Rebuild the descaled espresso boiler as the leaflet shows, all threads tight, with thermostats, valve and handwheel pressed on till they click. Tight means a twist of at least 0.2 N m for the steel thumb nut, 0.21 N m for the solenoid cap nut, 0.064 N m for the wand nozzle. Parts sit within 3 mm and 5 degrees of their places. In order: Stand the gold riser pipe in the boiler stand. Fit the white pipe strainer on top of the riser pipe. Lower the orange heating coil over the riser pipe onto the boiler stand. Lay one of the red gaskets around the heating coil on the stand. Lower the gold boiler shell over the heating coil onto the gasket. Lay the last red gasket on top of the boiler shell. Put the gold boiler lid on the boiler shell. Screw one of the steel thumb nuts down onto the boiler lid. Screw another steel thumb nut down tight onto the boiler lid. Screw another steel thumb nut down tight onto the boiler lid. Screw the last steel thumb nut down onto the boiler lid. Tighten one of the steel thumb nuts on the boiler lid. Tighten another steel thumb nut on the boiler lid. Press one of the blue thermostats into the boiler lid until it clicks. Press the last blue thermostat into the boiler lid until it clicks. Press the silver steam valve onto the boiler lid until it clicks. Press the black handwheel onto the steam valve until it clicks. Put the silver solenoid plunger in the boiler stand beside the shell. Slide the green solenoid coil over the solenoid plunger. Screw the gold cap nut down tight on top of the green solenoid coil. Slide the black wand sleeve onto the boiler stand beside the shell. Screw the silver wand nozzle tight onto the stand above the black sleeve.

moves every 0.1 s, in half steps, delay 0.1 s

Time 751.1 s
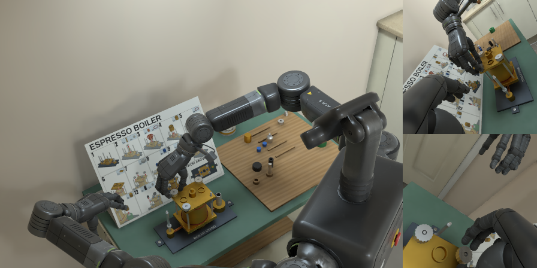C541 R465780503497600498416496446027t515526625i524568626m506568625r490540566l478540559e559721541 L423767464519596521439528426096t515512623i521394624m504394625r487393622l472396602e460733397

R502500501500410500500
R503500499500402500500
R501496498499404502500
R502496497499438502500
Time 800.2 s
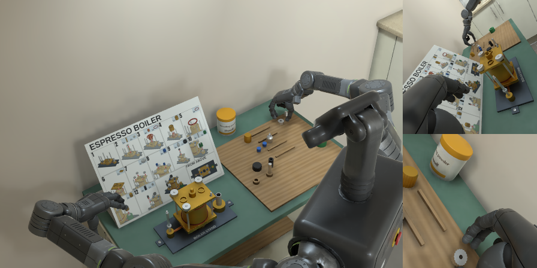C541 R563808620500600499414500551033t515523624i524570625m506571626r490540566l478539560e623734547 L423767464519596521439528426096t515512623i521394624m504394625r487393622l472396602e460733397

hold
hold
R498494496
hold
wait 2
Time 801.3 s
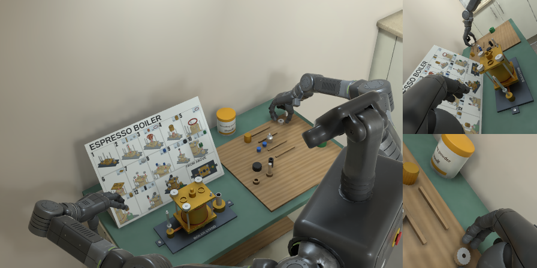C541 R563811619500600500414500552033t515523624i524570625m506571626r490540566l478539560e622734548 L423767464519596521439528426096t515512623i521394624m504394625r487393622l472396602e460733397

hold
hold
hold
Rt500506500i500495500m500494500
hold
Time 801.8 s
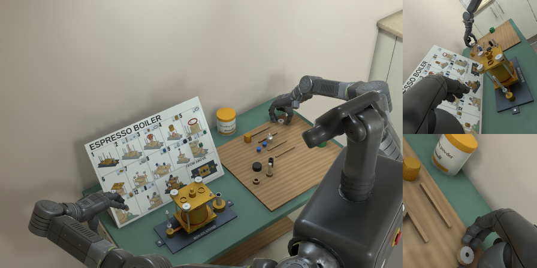C541 R563813619501600500414500552033t515523624i524570625m506571626r490540566l478539560e621735548 L423767464519596521439528426096t515512623i521394624m504394625r487393622l472396602e460733397

Rt500506500i500495500m500494500
Rt500505500i500495500m500494500
Rt500504500i500495500m500494500
Rt501500500i500494500m500494500
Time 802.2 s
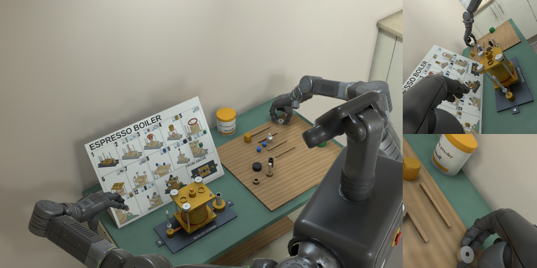C541 R563813619501600500414500552021t515529625i524564625m506564626r490540566l478539560e621735548 L423767464519596521439528426096t515512623i521394624m504394625r487393622l472396602e460733397

Rt501504498i499499499m500498498
Rt501510497i499498499m500498498r500500497l501501498
R499490497t501513497
R499476497t500510498i499496499m500497499r500500497l501501497
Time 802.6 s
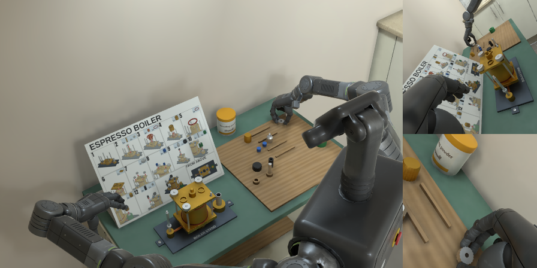C541 R563813619501600500414500552019t515529624i524563625m506562625r490540565l479539559e621735548 L423767464519596521439528426096t515512623i521394624m504394625r487393622l472396602e460733397

R501466498i499495498m500495498r500500497
R502466497i499494498r500500497l501500498
R500474496r500500497l500500498
Rt501510497r500500497l500500498
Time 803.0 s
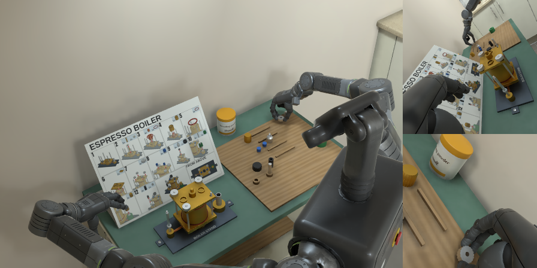C541 R563808619501600500414500552018t515530624i524563625m506562625r490540562l479540556e623732548 L423767464519596521439528426096t515512623i521394624m504394625r487393622l472396602e460733397

R499494497l500500498
Rr500501497l500501498
hold
R499496495
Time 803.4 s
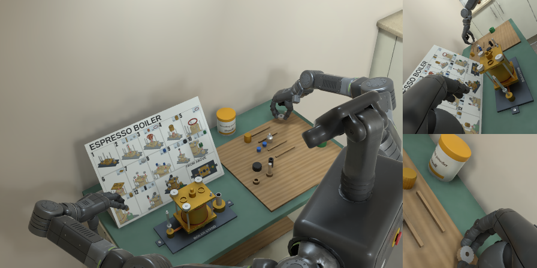C541 R563807619501600500414501552017t515531624i524563625m506562625r490540559l479540553e624732548 L423767464519596521439528426096t515512623i521394624m504394625r487393622l472396602e460733397

R492492482502498501500t500509498r500501499l500501498
R481486464500496500500
R467478440500492500500
R455472421500490500500r499501499
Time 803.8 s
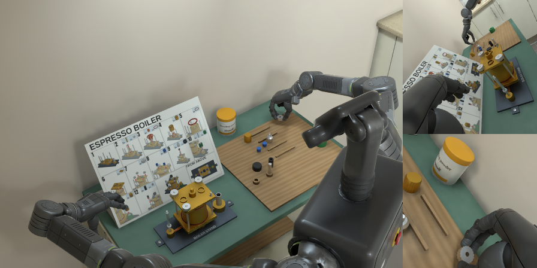C541 R561806616500600500414500551018t515530624i524563625m506562625r490542557l478542551e626730547 L423767464519596521439528426096t515512623i521394624m504394625r487393622l472396602e460733397

R449470407500488500500
R445468402499488502500
R443468401499488502500
R443468401500488500500
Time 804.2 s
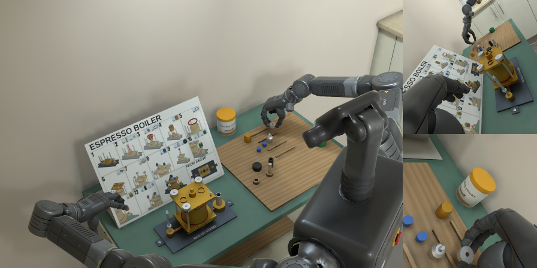C541 R551801599500600501410500544018t515530624i524563625m506562625r490542556l478542551e632726546 L423767464519596521439528426096t515512623i521394624m504394625r487393622l472396602e460733397

R443468401500488500500
R443468401498488499500
R444468399498488499500
R445468402500488500500
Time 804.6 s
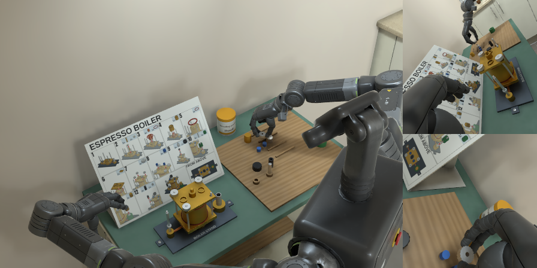C541 R539795579500600501407500536018t515530624i524563625m506562625r489542556l478542551e632724545 L423767464519596521439528426096t515512623i521394624m504394625r487393622l472396602e460733397

R445468402500486500500e476504509
R445468402499486502500e468504512
R445468402500488500500e458510513
R446470400498488499500e451514513
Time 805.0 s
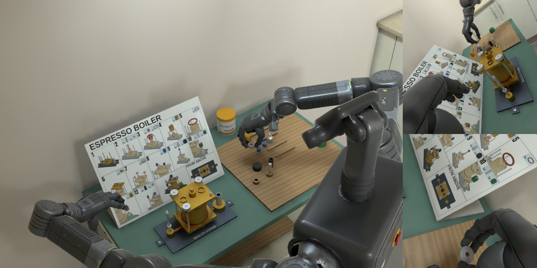C541 R528788559500600501404500527018t515530624i524563625m506562625r489542556l478542551e628725547 L423767464519596521439528426096t515512623i521394624m504394625r487393622l472396602e460733397

R443468398498488499500e445514515
R443470401500488500500
R445468402500486500500
R445468402500486500500
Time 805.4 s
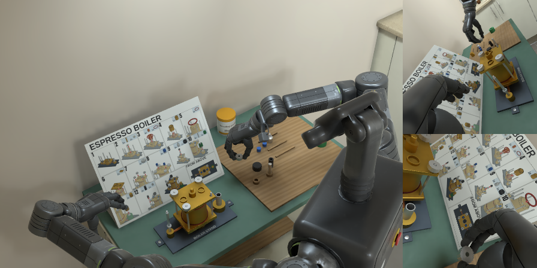C541 R516783539501600500402500519018t515530624i524563625m506562625r489542556l478542551e617728550 L423767464519596521439528426096t515512623i521394624m504394625r487393622l472396602e460733397

R445468402499488502500
R445470402499488502500
R445468402500488500500e403506497
R447470403500488500500e399502491
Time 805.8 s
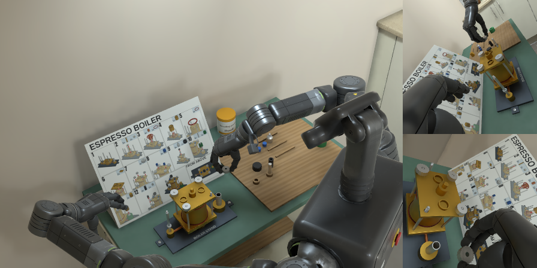C541 R504777519500600500400500510018t514530624i524563625m506562625r489542556l478542551e600732551 L423767464519596521439528426096t515512623i521394624m504394625r487393622l472396602e460733397

R453478416500490500500e410500488
R466492435500492500500
R481504461500494500500
R495512485
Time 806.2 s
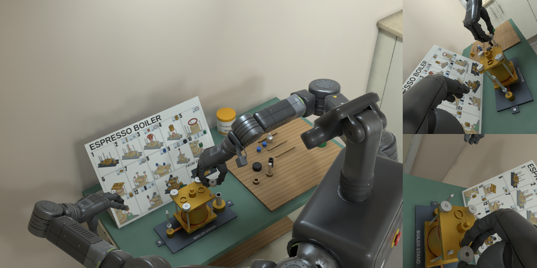C541 R495773502501600500400501502018t515530624i524563625m506562625r489542556l478542551e582732549 L423768464519596521439528426096t515512623i521394624m504394625r487393622l472396602e460733397

R501516498
R503514502
R502508501
hold
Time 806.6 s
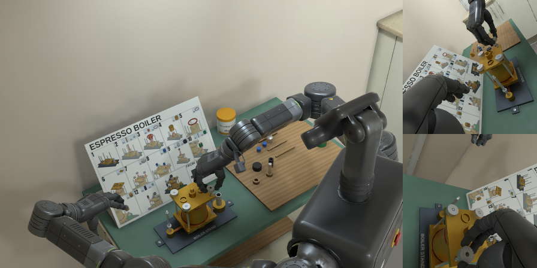C541 R494776500500600500400500501018t515530624i524563625m506562625r489542556l478542551e580734548 L423767464519596521439528426096t515512623i521394624m504394625r487393622l472396602e460733397

hold
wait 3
R503498499
R504498500
hold
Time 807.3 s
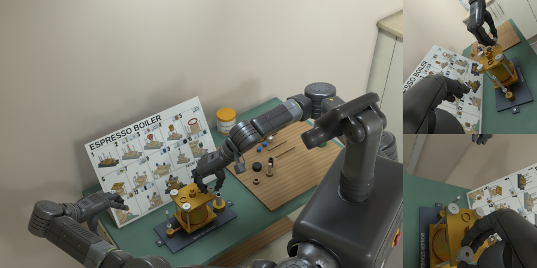C541 R494776500500600500400500501018t515530624i524563625m506562625r489542556l478542551e581734548 L423767464519596521439528426096t515512623i521394624m504394625r487393622l472396602e460733397

hold
R501498498
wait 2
R501502498498500499500
R500504500
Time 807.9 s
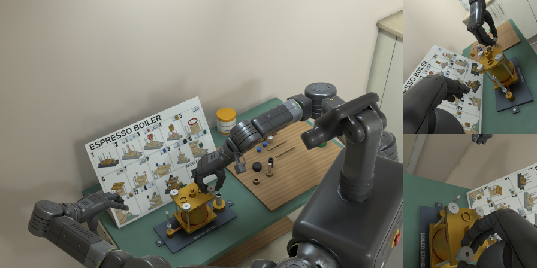C541 R494776501500600500400500501018t515530624i524563625m506562625r489542556l478542551e581734548 L423767464519596521439528426096t515512623i521394624m504394625r487393622l472396602e460733397

R500508500
R500512500
R501516498
R503514499
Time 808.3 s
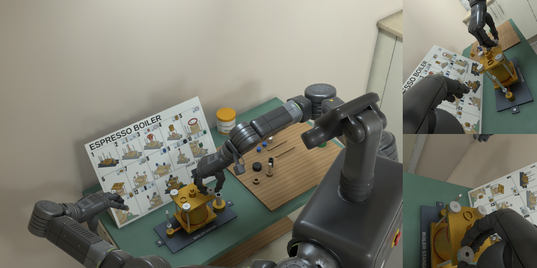C541 R493779501501600499400501501018t515530624i524563625m506562625r489542556l478542551e581735548 L423767464519596521439528426096t515512623i521394624m504394625r487393622l472396602e460733397

R503508499
hold
hold
R501500498500508500500t502515495i499493498m499494497r500501500
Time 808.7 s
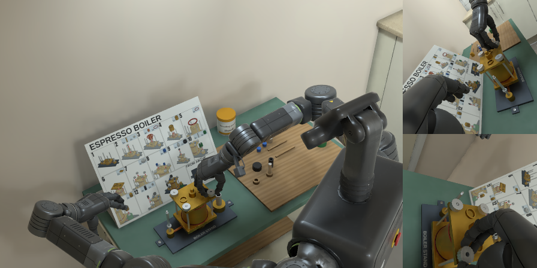C541 R493780501501600499400501501018t514530624i524563625m506562625r489542556l478542551e581737548 L423767464519596521439528426096t515512623i521394624m504394625r487393622l472396602e460733397

R501500498500522500500t502517495i499492498m499493497
R503500499498554499500
R503500499498586499500t503517495m500493498
R501500498500604500500e421522464
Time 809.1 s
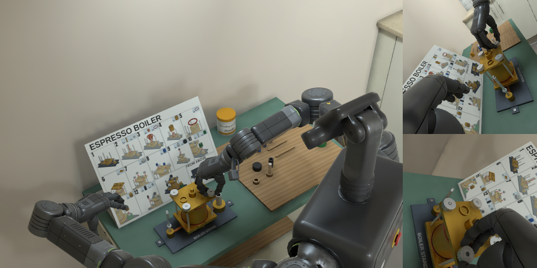C541 R494781501501600498404501527016t514531624i524563625m505562625r490543556l478542551e579738547 L423767464519596521439528426096t515512623i521394624m504394625r487393622l472396602e460733397

R501500498503610499500
R501500498501610498500e402504449
R502500497501608498500e403464456
R502500497501608498500e404412462
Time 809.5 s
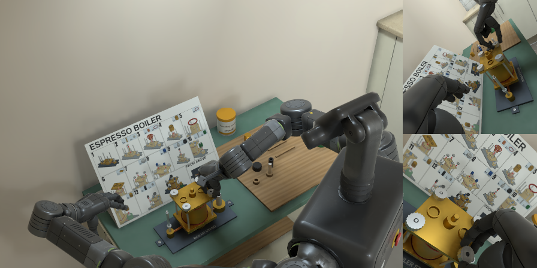C541 R494781500499600498450502587016t514531624i524563625m506562625r490543556l478542551e562742539 L423767464519596521439528426096t515512623i521394624m504394625r487393622l472396602e460733397

R501500498501608498500e411390459
R501500498501610498500e426398456
R503500499499604497500e444428457
R503500499498568499500e467460470
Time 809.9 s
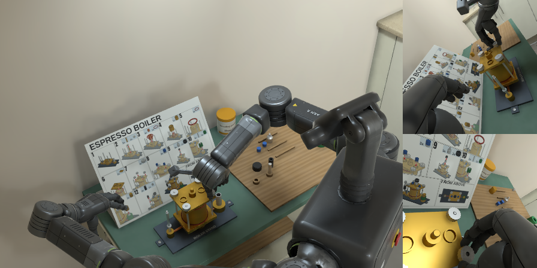C541 R493781500498600500524501597016t514531624i524563625m506562625r490543556l478542551e544723531 L423767464519596521439528426096t515512623i521394624m504394625r487393622l472396602e460733397

R503500499498528499500
hold
R503500499
hold
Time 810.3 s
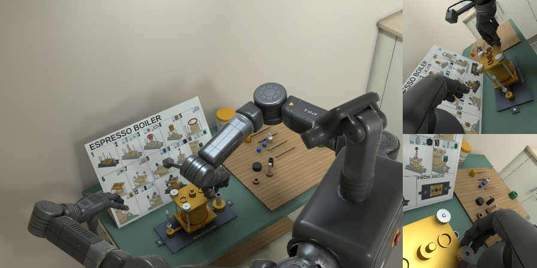C541 R493781500499600500544501590016t514531624i524563625m506562625r490543556l478542551e540718527 L423767464519596521439528426096t515512623i521394624m504394625r487393622l472396602e460733397

Rt501508498i499495499m500496499
R503500499500498500500t500499500i500499500m500499500e498490499
R503500499500490500500i500501500m500501500e500484500
R503500499500476500500t500499500i500502500m500502500
R501498498502448501500t500498500i500502500m500503500
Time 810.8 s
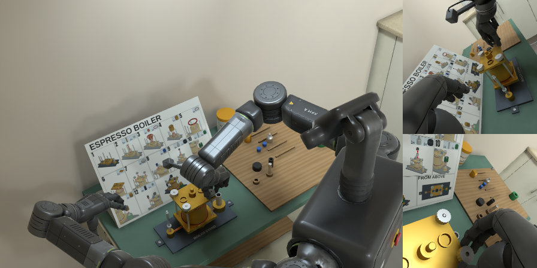C541 R493781500499600500542500591019t514530624i524564626m506562626r490543556l478542551e540717527 L422767464519596521439528426096t515512623i521394624m504394625r487393622l472396602e460733397

R503496499504414500500t500497500i500502500m500503500
R502494501504392500500t500497500i500503500m500503500e543460538
R502494501504382500500i500502500m500503500
R502496501504382500500r500499502l500499501e573468553
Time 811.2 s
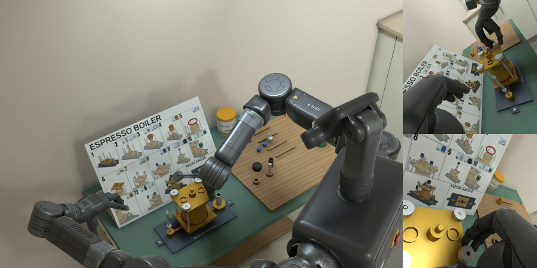C541 R493780500499600501489498599025t514527624i524567626m506566626r490543556l478542551e546711532 L422767464519596521439528426096t515512623i521394624m504394625r487393622l472396602e460733397

R504496500502382501500r500498503l500499504e588470555
R504496500500384500500m501500499r501497504l500499503
R505498503500382500500t501500500r500499506l501499505
R502498504499390502500e591488538
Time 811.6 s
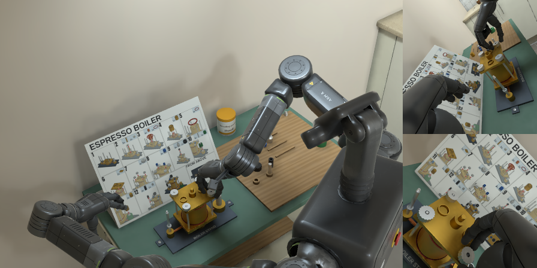C541 R493780500498600502419497558027t514526624i524568626m506568626r490541559l478541554e562705543 L422767464519596521439528426096t515512623i521394624m504394625r487393622l472396602e460732397

R502496504499402502500r500500504l500500503
R502498501497414501500i499499499l500500502e538466506
R499498502497428501500r500500502
R497496501499444502500
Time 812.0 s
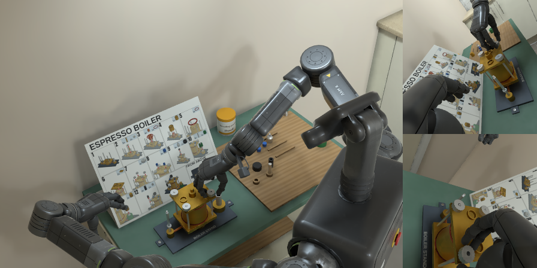C541 R494780500498600500401498490027t515526624i524568626m507568625r490540565l478540558e577701548 L423767464519596521439528426096t515512623i521394624m504394625r487393622l472396602e460733397

R499496502499454502500r500500501l501500501
R499496502499458502500e498498499
R499496502502458501500e506546513
R501498498500456500500l500499501e514576520
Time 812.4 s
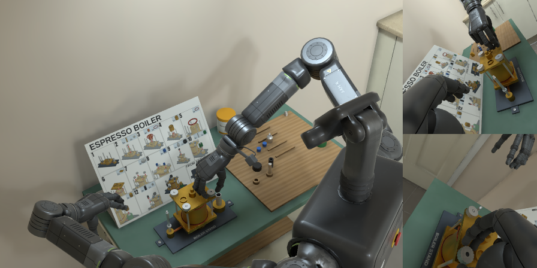C541 R493780501497600498411497456026t515526624i523567625m507568625r490540566l479540559e576695546 L423767464519596521439528426096t515512623i521394624m504394625r487393622l472396602e460733397

R503500499500444500500e506596517
R502500501500432500500
R502498501500422500500
R500496500499406502500e444544482
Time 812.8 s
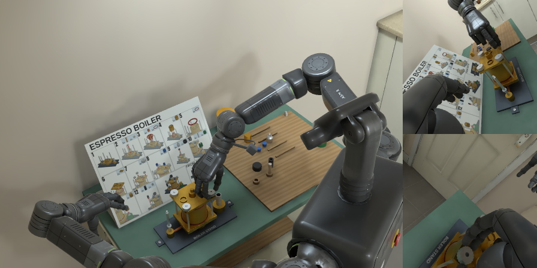C541 R494780501499600498434497425026t515526624i523567625m507568625r490540566l479539560e577712549 L423768464519596521439528426096t515512623i521394624m504394625r487393622l472396602e459734397

R501498498499392502500
R499498497499384502500
R499500497500378500500e393514441
R499500497503378499500
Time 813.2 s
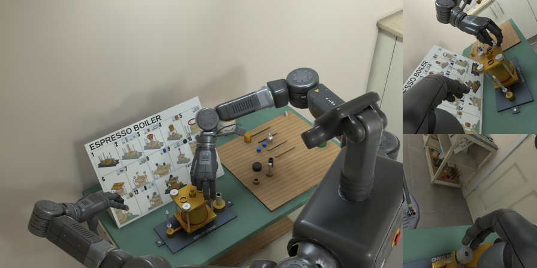C541 R493780501500600496500496400026t515526624i523567625m507568625r490540566l479539560e564720544 L423767464519596521439528426096t515512623i521394624m504394625r487393622l472396602e460733397

R499498497503386499500e404494429
R504498498503424499500
R502496501503466499500
hold
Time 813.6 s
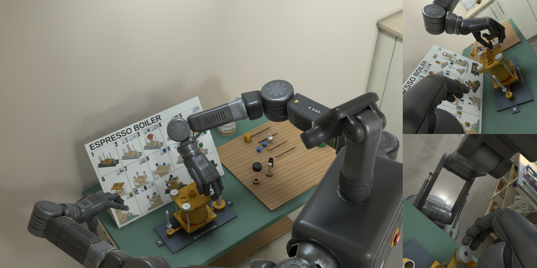C541 R493780500503600496567495426026t515526624i523567625m507568625r490540566l479539560e546720532 L422768464519596521439528426096t515512623i521394624m504394625r487393622l472396602e460733397

hold
hold
hold
R503498499t500502500m500498500
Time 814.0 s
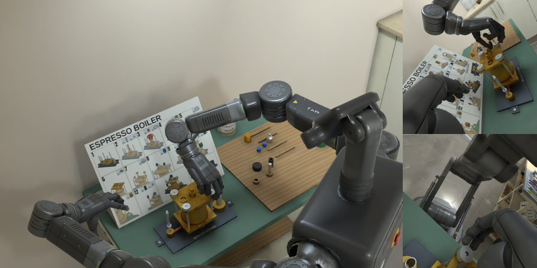C541 R493780501503600497570496428026t515526624i523567625m507568625r490540566l479539560e545720531 L422767464519596521439528426096t515512623i521394624m504394625r487393622l472396602e460733397

Rt500505500i500497500m500496500
R504498500500502500500m500496500
R504498500499504502500t500504500i500497500m500496500
R503498499499510502500t500499500i500496500m499500500
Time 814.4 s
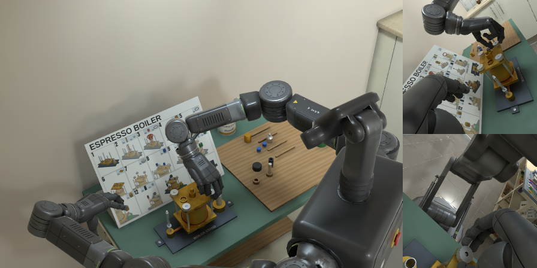C541 R493780501503600497569496428021t515530624i524565625m507565625r490540566l479539560e545720531 L422767464519596521439528426096t515512623i521394624m504394625r487393622l472396602e460733397

R502498501500524500500t500501500i500501500
R503500502500560500500t501508498i500498500m500497499r500500499l500500499e539502533
R503500502500598500500t501513496i499496498m500494498r500500497l501500497
R506498501500620500500t501510497m500495498e599496565
